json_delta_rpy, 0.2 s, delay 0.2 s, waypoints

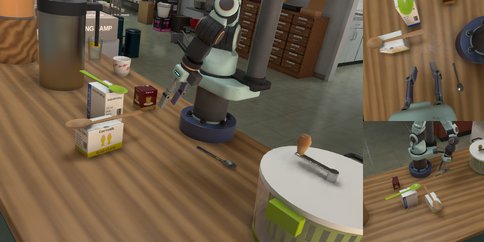R 218 64 155, 5 -41 -91, -99 -11 0, 31. Camera 736 658 464, -63 -66 -41, -76 64 14

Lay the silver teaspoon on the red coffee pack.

{"arm": {"position": {"x": -90.7, "y": 62.9, "z": -40.0}, "rotation": {"roll": 2.3, "pitch": 0.2, "yaw": -1.7}}}
